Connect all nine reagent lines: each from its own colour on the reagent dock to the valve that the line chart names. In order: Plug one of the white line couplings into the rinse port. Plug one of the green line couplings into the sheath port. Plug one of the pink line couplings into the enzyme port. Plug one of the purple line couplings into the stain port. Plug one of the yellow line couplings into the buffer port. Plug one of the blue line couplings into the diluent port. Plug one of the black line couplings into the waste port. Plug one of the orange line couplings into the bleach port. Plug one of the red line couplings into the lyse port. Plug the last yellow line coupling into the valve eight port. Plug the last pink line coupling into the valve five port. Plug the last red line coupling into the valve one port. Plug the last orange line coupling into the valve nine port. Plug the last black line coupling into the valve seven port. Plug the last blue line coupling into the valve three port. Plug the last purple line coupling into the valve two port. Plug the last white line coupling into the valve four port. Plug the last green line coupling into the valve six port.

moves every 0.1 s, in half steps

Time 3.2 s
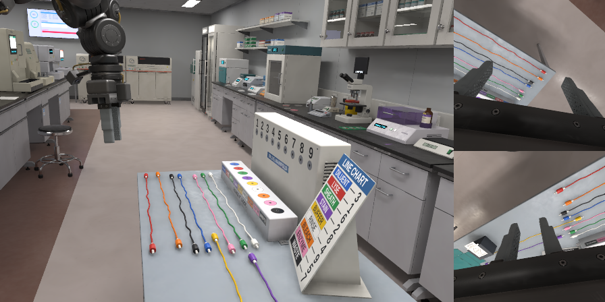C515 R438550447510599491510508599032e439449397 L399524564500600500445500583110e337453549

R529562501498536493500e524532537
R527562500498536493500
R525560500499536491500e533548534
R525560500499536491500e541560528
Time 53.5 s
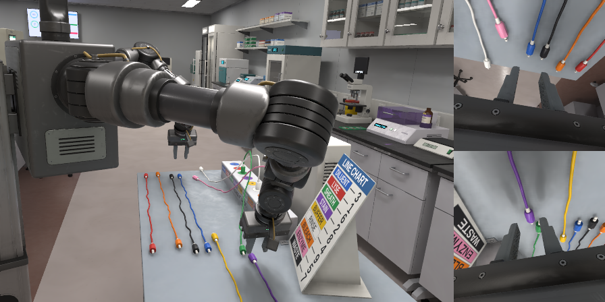C515 R522619459489589543403500475032e522522376 L455605614490590543403500477032e420507606

R494542519
R494540517
R495530515502500501500
R497520510
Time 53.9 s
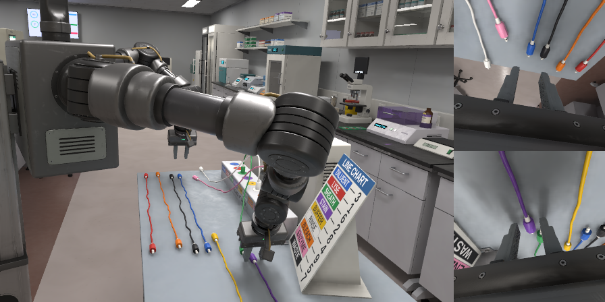C515 R521627462489589544403500476032e524527381 L455605614490590543403500477032e420507606

R498510506500500500500
R499504502
hold
R500500500500500500468
hold
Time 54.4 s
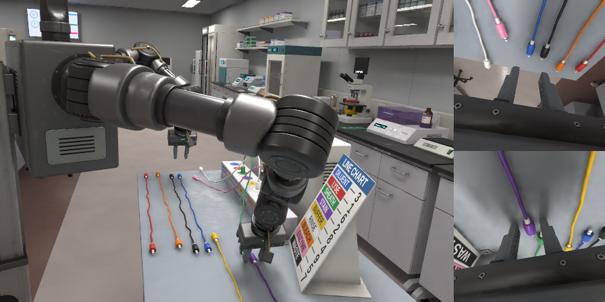C515 R521628463489589544403500476032e525528382 L455605614490590543403500477032e420507606

hold
hold
hold
hold
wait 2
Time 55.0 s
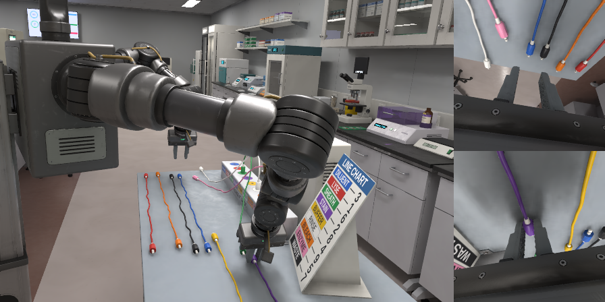C515 R521628463489589544403500476015e525528382 L455605614490590543403500477032e420507606

R501490496
R500480494
R496464492502498501500
R490452497501496503500
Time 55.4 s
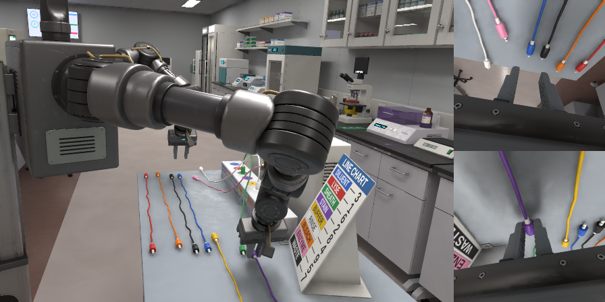C515 R520622461489589545403500475015e524526380 L455605614489590543403500477032e420507606

R477444513504490506500
R460444533506484506500
R441448550510480509500e512482523
R429450563511476512500e519482540
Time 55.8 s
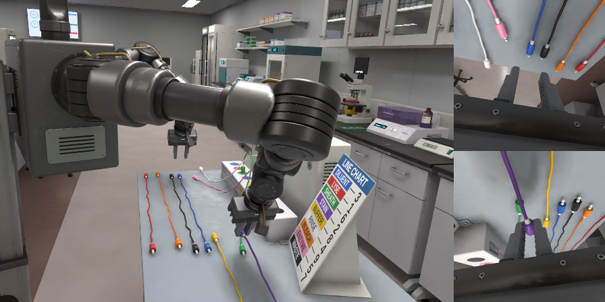C515 R511611469478585547407496464015e525522381 L455605614489590543403500477032e420507606

R424452566511474510500
R423452563511472510500
R420450558511472510500
R416450557512470508500
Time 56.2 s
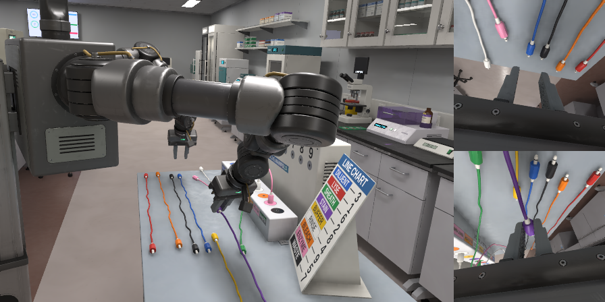C515 R494600483463579548417494445015e529520392 L455605614489590543403500477032e420507606

R416448559515470505500e519488563
R419450560516470503500e517486569
R426450564517472499500e514488574
R435452571518474495500e512490580
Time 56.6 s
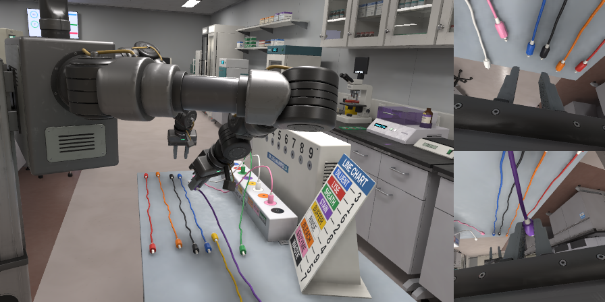C515 R477590496452574548431501428015e532517407 L455605614489590543403500477032e420506606

R449456580522480490500e510490579
R461462586525486487500e504494577
R477464596526492483500e500496578
R489470597527496482500e497496575
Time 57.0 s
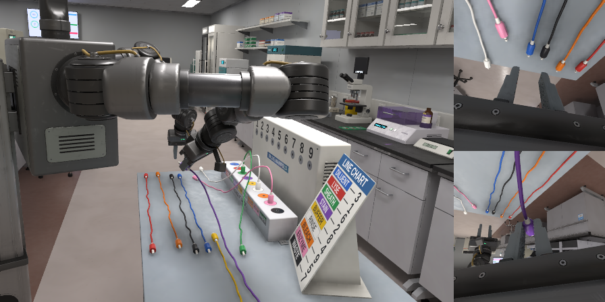C515 R470582516454570555439521423015e533515424 L455605614490590543403500477032e420506606

R499472599528500480500
R509474600526504477500
R518476599527508475500
R523476596525510475500
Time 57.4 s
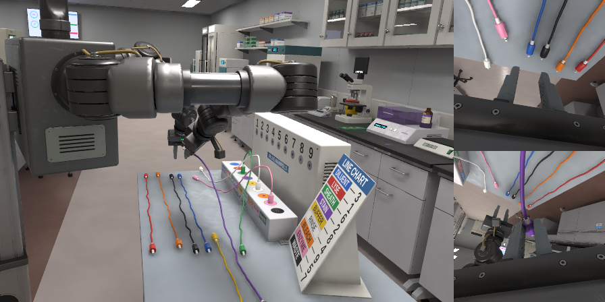C515 R472576537468564570443546432015e532515439 L455605614490590543403500477032e420506606

R528478589524510472500
R531480584523510470500e486496556
R536484577519510468500
R538488571517510468500
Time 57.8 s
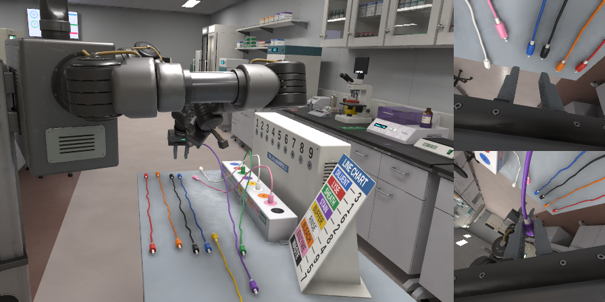C515 R479572555486558580452567443015e529515451 L455605614490590543403500477032e420507606

R538490563515510467500
R539492555511510466500
R538496546507508465500e481486544
R536500539505506464500
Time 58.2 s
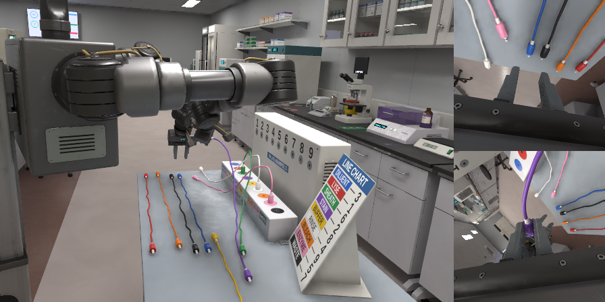C515 R486571566505553585468581451015e525514460 L455605614490590543403500477032e420506606

R533502534502504463500
R535506528500502462500
R534508524498500461500
R530510518495500463500
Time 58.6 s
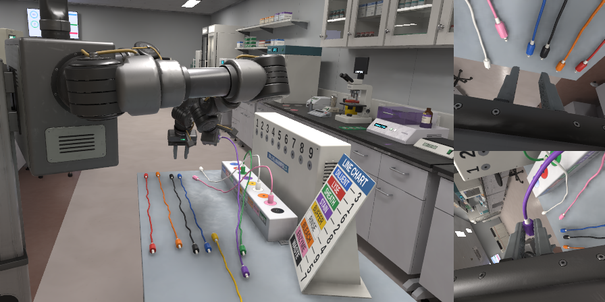C515 R494573572520550584491587451015e521513467 L455605614490590543403500477032e420506606

R527510513493500464500
R528512511491498463500e479480533
R527512509488496465500
R525514506487496464500
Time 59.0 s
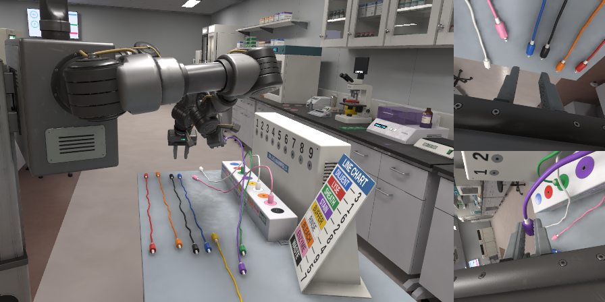C515 R500575575532549581515582445015e517509474 L455605614490590543403500477032e420507606

R527514502487496464500
R525516502486494466500
R525514500483494467500
R523516499483494467500
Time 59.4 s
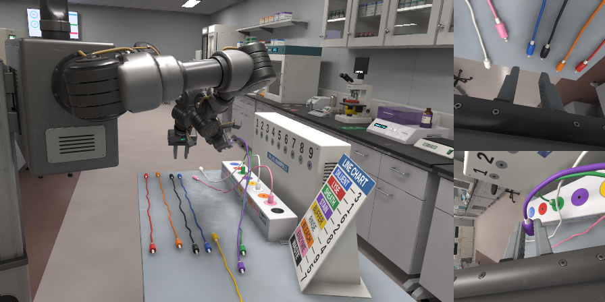C515 R505578575541549577537569438015e513507479 L455605614490590543403500477032e420507606

R524516497483494467500e477486526
R522516497481494467500
R524514497481494467500
R523514495481492468500
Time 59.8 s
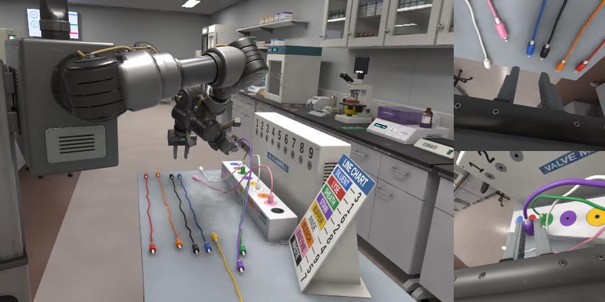C515 R510582575549548573555549432015e508505484 L455605614490590543403500477032e420507606

R523514493480492470500e492506510
R523514493480492470500e498516508
R521516492478492470500e501524504
R521514494478492470500e500524506
